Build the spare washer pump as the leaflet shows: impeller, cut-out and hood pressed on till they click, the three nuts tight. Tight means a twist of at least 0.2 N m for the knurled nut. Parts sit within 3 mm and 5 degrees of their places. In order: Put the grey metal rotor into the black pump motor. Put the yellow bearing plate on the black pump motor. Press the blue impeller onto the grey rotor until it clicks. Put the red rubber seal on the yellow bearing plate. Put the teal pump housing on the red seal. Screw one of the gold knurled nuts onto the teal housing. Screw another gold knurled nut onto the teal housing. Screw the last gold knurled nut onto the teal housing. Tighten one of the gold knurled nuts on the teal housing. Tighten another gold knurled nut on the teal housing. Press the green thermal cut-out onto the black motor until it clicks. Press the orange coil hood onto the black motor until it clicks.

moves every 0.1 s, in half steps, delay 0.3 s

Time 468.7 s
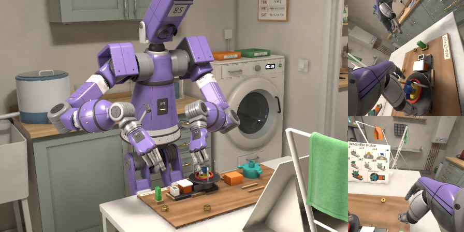C514 R487622588545589512526500403023t515521625i515574625m506543574r490540566e395593645 L524640624533594490529500596053t515499625i515406626m506457574r490460566e555618710

L500506503
L502502504
L502500504
L502498504
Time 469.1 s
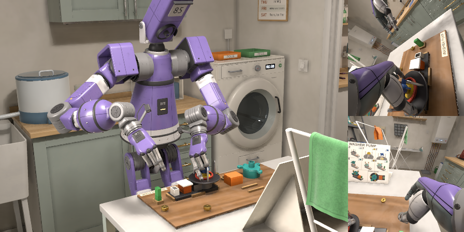C514 R487622588545589512526500403023t515521625i515574625m506543574r490540566e395593645 L524644624533594490529500596053t515499625i515406626m506457574r490460566e554619712

hold
L500500503
hold
hold
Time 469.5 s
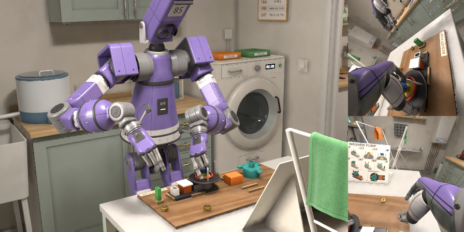C514 R487622588545589512526500403023t515521625i515574625m506543574r490540566e395593645 L525644625533594490529500596053t515499625i515406626m506457574r490460566e555619713

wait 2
L500500497
L500498497
L498484496
L498468496
L500450497
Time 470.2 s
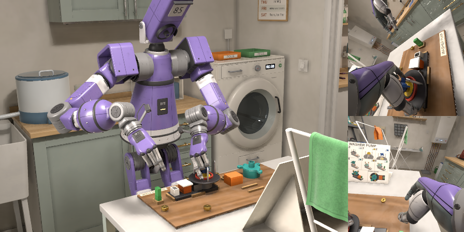C514 R487622588545589512526500403023t515521625i515574625m506543574r490540566e395593645 L525644625533594490529500596053t515499625i515406626m506457574r490460566e555619713

L500442500
L500446500
L500464500503500500500
L500482500
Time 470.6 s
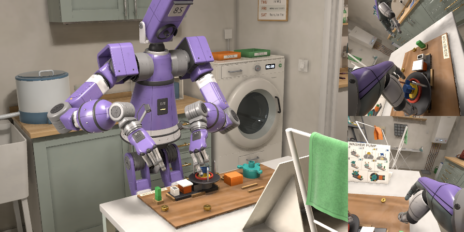C514 R487622588545589512526500403023t515521625i515574625m506543574r490540566e395593645 L524638624533594490529500596053t515499625i515406626m506457574r490460566e555618711

hold
hold
hold
L509498505498502499500t500496500i500504500
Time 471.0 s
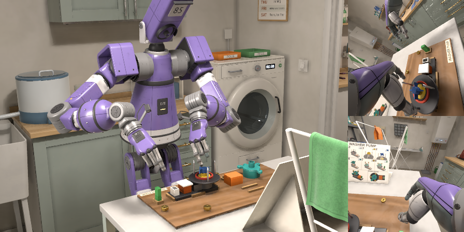C514 R487622588545589512526500403023t515521625i515574625m506543574r490540566e395593645 L524630624533594491529499596053t515499625i515406626m506457574r490460566e555615707

L521494512498504499500t500490500i500510500
L541488525498508496500t500489500i500510500
L559486539499512494500t500490500i500510500
L579490552498514493500t500490500i500510500
L589496558496516492500t500491500i500511500
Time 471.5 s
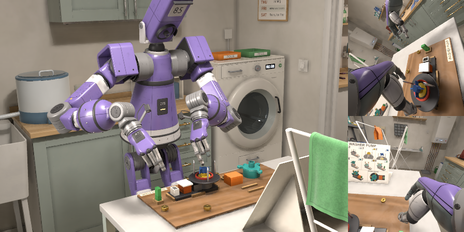C514 R487622588545589512526500403023t515521625i515574625m506543574r490540566e395593645 L526629625533594490530500595050t515497625i515409626m506457574r490460566e557615708

L594500559496518492500t500492500i500505500
L595500560496520492500t500498500i500505500
L595500560495518491500t501497500
L593504560495518491500t501497499i501507499
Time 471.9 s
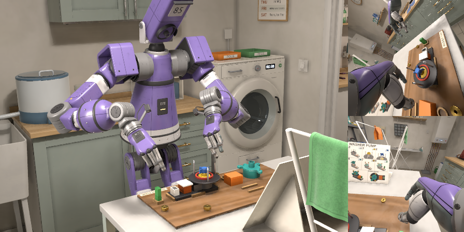C514 R487622588545589512526500403023t515521625i515574625m506543574r490540566e395593645 L538627633536592485538500593030t515484625i515422626m506457574r490460566e569613721

L582514554496516492500t500498500i500501500
L572526547497514495500
L554544532498510496500i499498500
L537556521498506496500
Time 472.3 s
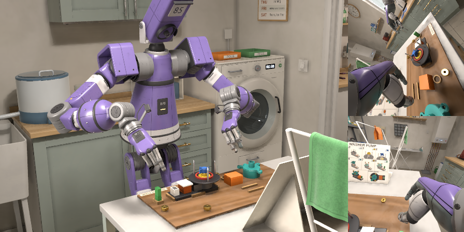C514 R487622588545589512526500403023t515521625i515574625m506543574r490540566e395593645 L560627647540589476551501586020t515478625i515429626m506457574r490460566e583606743

L515550510
L505534504500502500500
L500516500
hold
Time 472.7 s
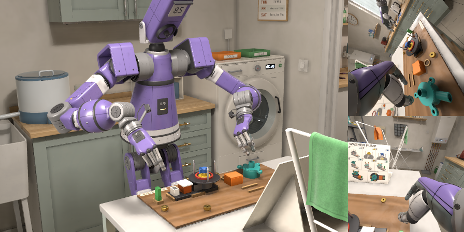C514 R487622588545589512526500403023t515521625i515574625m506543574r490540566e395593645 L571633654540587471558500582020t515478625i515429626m506457574r490460566e586600757

hold
hold
hold
L500504500
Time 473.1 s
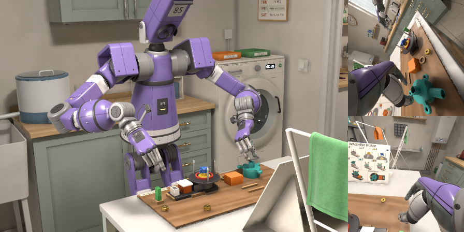C514 R487622588545589512526500403023t515521625i515574625m506543574r490540566e395593645 L573639654540587470559500581020t515478625i515429625m506457574r490460566e586600759

L500510500
L500522500
L500530500
L500530500
L500520500
L500510500
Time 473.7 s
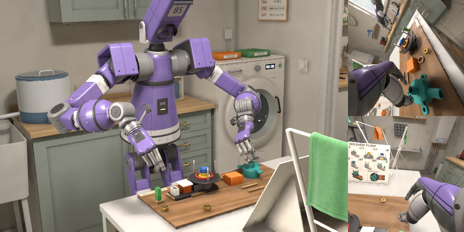C514 R487622588545589512526500403023t515521625i515574625m506543574r490540566e395593645 L573641654540587470559500581020t515478625i515429625m506457574r490460566e585601759

L500504500
hold
hold
hold
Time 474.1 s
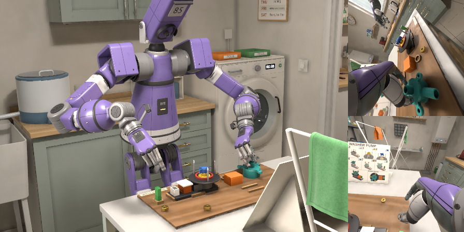C514 R487622588545589512526500403023t515521625i515574625m506543574r490540566e395593645 L573646654540587470559500581020t515478625i515429625m506457574r490460566e584603759

Lt500494500i500505500
hold
Lt500494500i500505500
Lt500494500i500505500
Li500505500
Lt500500499i500506500
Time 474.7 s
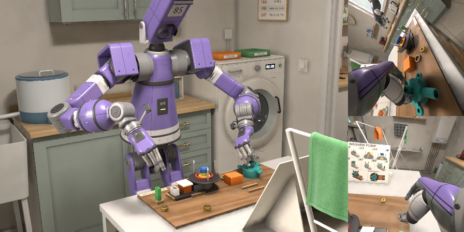C514 R487622588545589512526500403023t515521625i515574625m506543574r490540566e395593645 L573646654540587470559500581013t515473625i515433626m506457574r490460566e584603759

Lt500495498i500505498
Lt501489497i501509497m500500498r500500498
Lt501482495i502513495m500500497r500500497
hold
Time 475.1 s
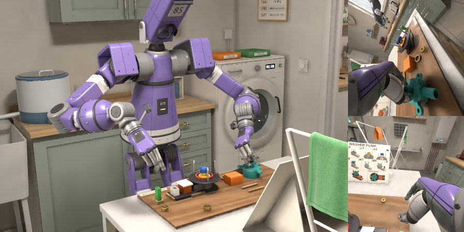C514 R487622588545589512526500403023t515521625i515574625m506543574r490540566e395593645 L573646654540587470559500581010t515471625i515435626m506457574r490460566e584603759

L500492500i502513496m500500497r500500497
L500478500t502485496m500500497r500500497
L498456499m500500497
L497432498m500500497r500500497
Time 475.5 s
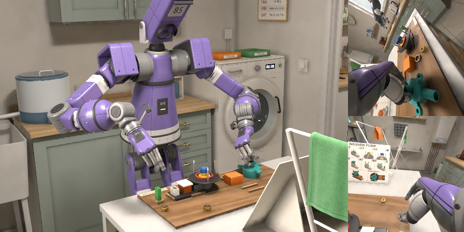C514 R487622588545589512526500403023t515521625i515574625m506543574r490540566e395593645 L573646654540587471559500581008t515470624i515437625m506456571r490459563e584603759

L489414491500502500500
L472408483500504500500m500500497r500499497
L455408473500508500500
L442416464500512500500m500500497r500499498
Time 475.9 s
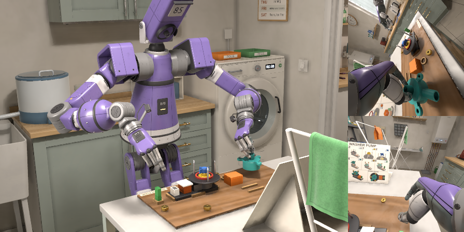C514 R487622588545589512526500403023t515521625i515574625m506543574r490540566e395593645 L572636654540587470559500581008t515470624i515437625m506456568r490459560e586600758

L432426457500516500500
L422436451500516500500
L415454446500518500500m500499499r500499499
L412474443502518501500
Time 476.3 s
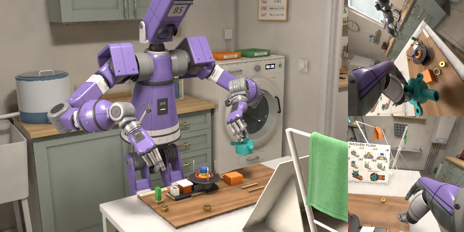C514 R487622588545589512526500403023t515521625i515574625m506543574r490540566e395593645 L563618648539586468564500577008t515470624i515436625m506456564r490458557e588598747

L408490443502520501500
L408498443500518500500
L414512445498518499500
L425526453499516502500
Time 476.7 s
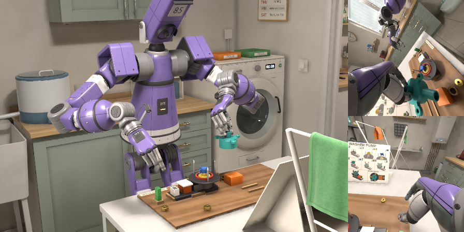C514 R487622588545589512526500403023t515521625i515574625m506543574r490540566e395593645 L545610637534587464573500568009t515470624i515436625m506455563r490457556e584600727

L442544464499512502500
L460560476499508502500
L479560488498506499500
L492544497
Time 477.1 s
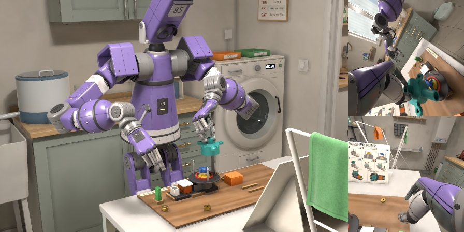C514 R487622588545589512526500403023t515521625i515574625m506543574r490540566e395593645 L530612627530587460580500560009t515470624i515436625m506455563r490457556e576602711

L498526499
hold
hold
hold
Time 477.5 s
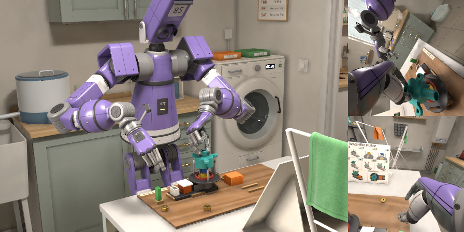C514 R487622588545589512526500403023t515521625i515574625m506543574r490540566e395593645 L524623624528586458583500556009t515470624i515436625m506455563r490457556e571606711

hold
hold
hold
hold
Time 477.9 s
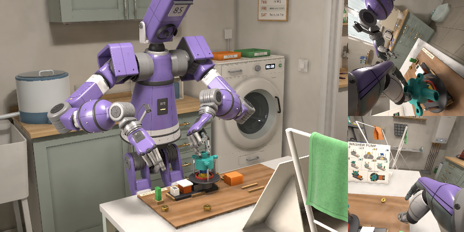C514 R487622588545589512526500403023t515521625i515574625m506543574r490540566e395593645 L524624623528586458583500556009t515470624i515436625m506455563r490457556e571607712

L499500502500496503500
L500502503500492503500
L500502503499490502500
L502500501499490502500
L499500502499494502500
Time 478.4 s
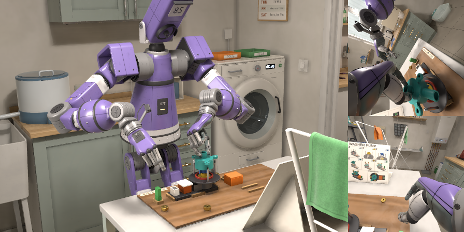C514 R487622588545589512526500403023t515521625i515574625m506543574r490540566e395593645 L524624624528587459582501558009t515470624i515436625m506455563r490457556e571607712

hold
hold
L500500500
hold
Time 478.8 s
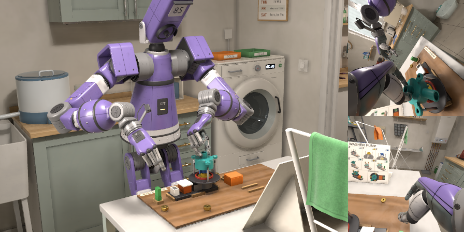C514 R487622588545589512526500403023t515521625i515574625m506543574r490540566e395593645 L524624624530587460578502562009t515470624i515436625m506455563r490457556e570608713

hold
hold
L500502500
L501504498
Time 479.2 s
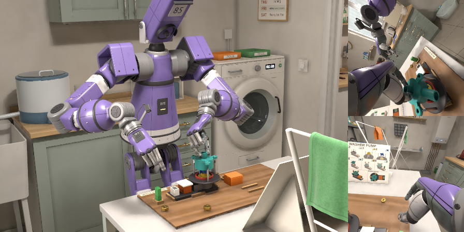C514 R487622588545589512526500403023t515521625i515574625m506543574r490540566e395593645 L524625624530587460578502562009t515470624i515436625m506455563r490457556e570608713

L501506498500502500500
L500508500
L500512500
L500516500
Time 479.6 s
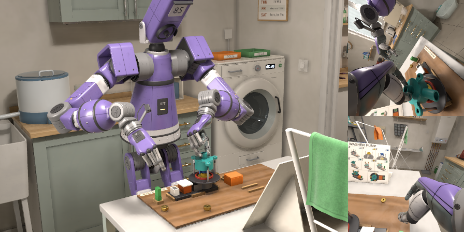C514 R487622588545589512526500403023t515521625i515574625m506543574r490540566e395593645 L524625624530587460578502562009t515470624i515436625m506455563r490457556e570608713

L500518500
L500520500
L500520500
L500514500
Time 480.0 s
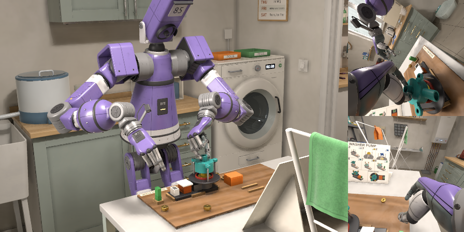C514 R487622588545589512526500403023t515521625i515574625m506543574r490540566e395593645 L524628624529587460579502561009t515470624i515436625m506455563r490457556e570609714

L500508500
hold
hold
hold
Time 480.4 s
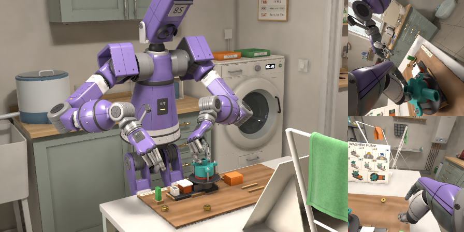C514 R487622588545589512526500403023t515521625i515574625m506543574r490540566e395593645 L524631624529587459579502561009t515470624i515436625m506455563r490457556e569610715

R500500500499494502500 Lt500492498i501507498
R501500498499488504500 Lt501500500i500501500
R502498494498478506500 Lt500501500i500499500
R503500492497468508500 Lt500502500i500499500
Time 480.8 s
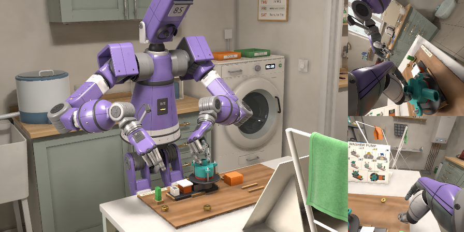C514 R487622588545589512526500404023t515521625i515574625m506543574r490540566e395593645 L524631624529587459579502561009t515470624i515436625m506455563r490457556e569611715

R505498491494456511500 L500496500t500502500i500498500
R506498492493448512500 L500488500t500503500i500498500
R506498492491446511500 L504464501500496500500t500508500i500492500m500500502r500501504
R505500491491446511500 L509444502503492502500i500494500m500501507r500502506
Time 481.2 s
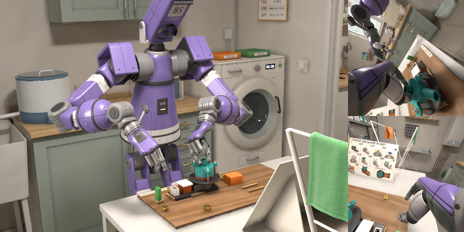C514 R487622588537591518543500410023t515521625i515574625m506543574r490540566e396592643 L524631624529587459579502561012t515472625i515434625m506455563r490457556e569611715

R505500491489446511500 L519442505508484506500t500505500m500502508r500503507
R506498492487444510500 L531454509513474510500m500501507r500501505
R507498495485444509500 L544474512516464515500m500500505r500500504
R505500494487446507500 L553490514517458521500m500500502
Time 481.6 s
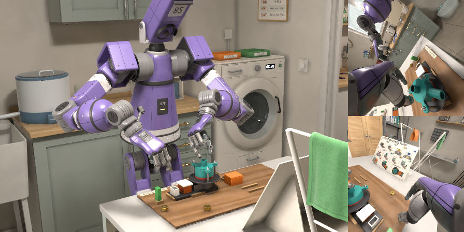C514 R487622586522595524574500433023t515521625i515574625m506543574r490540566e401590638 L526623624530587462576502564022t515479625i515428625m506456567r490459560e570608713

R504504495485444506500 L560498514517452524500m500500502r500500502
R505508494485444503500 L562498515516450525500
R504526495485446503500 L563498517513452526500
R502550494483444502500 L565500518512452527500
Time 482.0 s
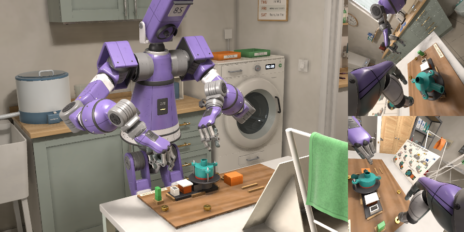C514 R488622585507598520594500466023t515521625i515574625m506543574r490540566e409589633 L535619627526594479557502582023t515480625i515427626m507457573r490460565e572606712

R504574495484444500500 L564502520509452527500
R504586495486446499500 L562500518506450528500
R502590497487452497500 L564500520505450529500
R501582496487460497500 L564500520502452530500
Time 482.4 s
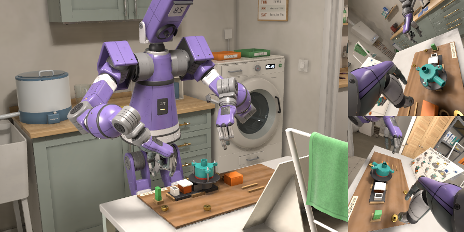C514 R488629583500599510600500505023t515521625i515574625m506543574r490540566e418590630 L547619631512599495525502597023t515480625i515427626m507457574r490460566e573607716

R500562497491472498500 L564502522501452528500
R501540498494482498500 L564502522496450528500
R500516500 L564500522493452528500
R500506500 L563502524492452527500
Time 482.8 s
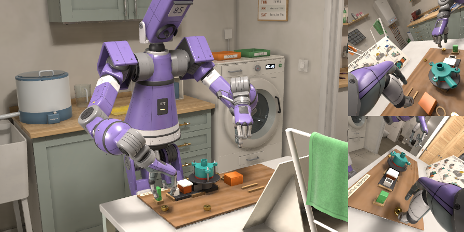C514 R489644582500600503594499533023t515521625i515574625m506543574r490540566e427594630 L558619635494600499495501600023t515480625i515427626m507457574r490460566e575609722

R498500499499500502500 L561504525487452526500
L560508524486452524500
L554514522485456522500
L546516519489462517500
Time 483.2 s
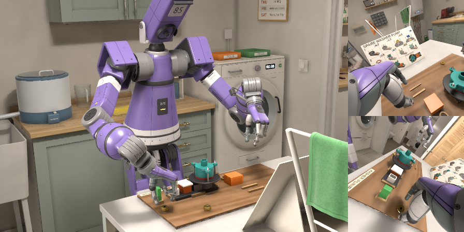C514 R489650582500600500591499541023t515521625i515574625m506543574r490540566e430595630 L571619640474596488457500590023t515480625i515427626m507457574r490460566e575612731

L533514513491474511500
L519508508494484508500
L508504503
hold
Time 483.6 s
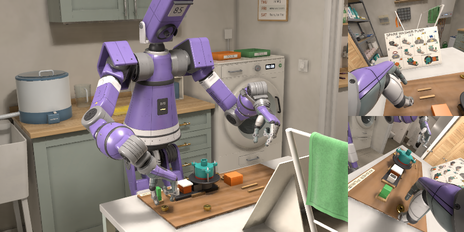C514 R489650582500600500591500541023t515521625i515574625m506543574r490540566e430595630 L582621644467590470433500574023t515480625i515427626m507457574r490460566e571617739

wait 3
R500502500
R500508500
R500520500
R500528500 L500500500500498500500
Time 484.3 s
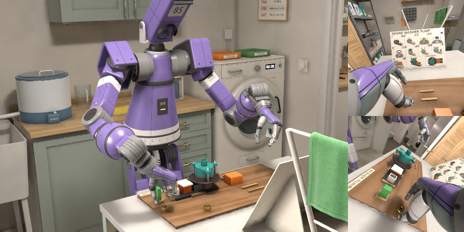C514 R489650582500600500591500541023t515521625i515574625m506543574r490540566e430595630 L583622644466588467430499571023t515480625i515427626m507457574r490460566e570618741

R502526501
R503518500
R500510500
hold
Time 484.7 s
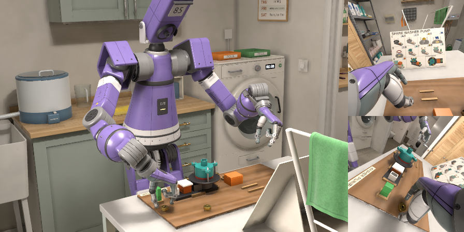C514 R489653582500600500591500541023t515521625i515574625m506543574r490540566e431596630 L583622644466588467429499571023t515480625i515427626m507457574r490460566e570618741

hold
hold
hold
Rt500505500i500496500
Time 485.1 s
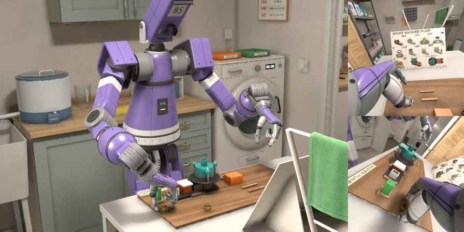C514 R489655582500600500591500541023t515521625i515574625m506543574r490540566e432596630 L583622644467588467429499570023t515480625i515427626m507457574r490460566e570618741

hold
Rt500505500i500496500
Rt500505500i500496500
Ri500496500
Rt500504500i500496500
Rt500505500i500496500
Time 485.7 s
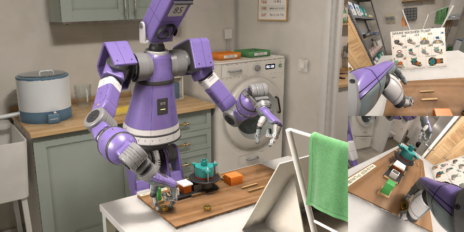C514 R489655582500600500591500541017t515525625i515570625m506543574r490540566e432596630 L583622644467588467429499570023t515480625i515427626m507457574r490460566e570618741

Rt500501500i500499500
Rt500505499i500496499m500500499
Rt500509497i501491498m500500497r500500497
Rt500512496i501489497
Rm500500497r500500497
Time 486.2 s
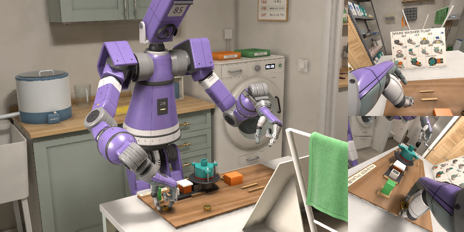C514 R489655582500600500591500541011t516529625i515567626m506543574r490540566e432596630 L583622644467588467429499570023t515480625i515427626m507457574r490460566e570618741

R500492500t501511497i501488497m500500497r500500497
R500480500m500500497
R500456500t502509498i502490498m500500497r500500497
R503432500t501506499i501494499m500500497r500501497
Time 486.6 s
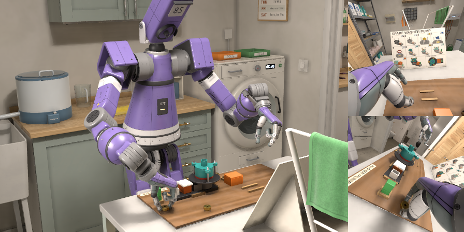C514 R489655582500600500591500541009t515531624i515566625m506544571r490540563e432596630 L583622644467588467429499570023t515480625i515427626m507457574r490460566e570618741

R508414503501496498500t501505499i501495499m500500497
R516410512501490498500r500502499e491468485
R528408522500482500500
R539410531500476500500
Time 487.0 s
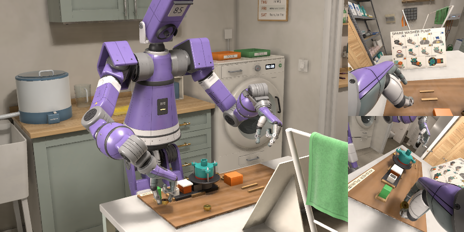C514 R489647582500600500591500541010t515530624i515566626m506544568r490540559e429594629 L583622644467588467429499570023t515480625i515427626m507457574r490460566e570618741

R550416540502470501500t501507498i500493498
R558422543500464500500
R559444544500462500500t501508498i501492498m500501500
R561468545500462500500m500501499r500500499
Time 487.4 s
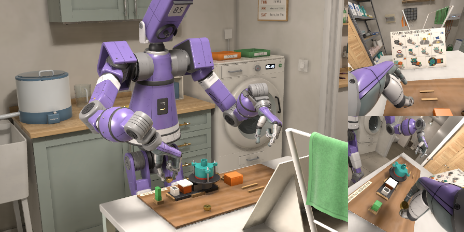C514 R493631585500600499587500549010t515530624i515566626m506544566r490542558e429588626 L583622644467588467429500570023t515480625i515427626m507457574r490460566e570618741

R560488547502462501500
R561496548503462500500t501506499i501495499
R561506548501462498500m500500501r500500501
R561518545500462500500
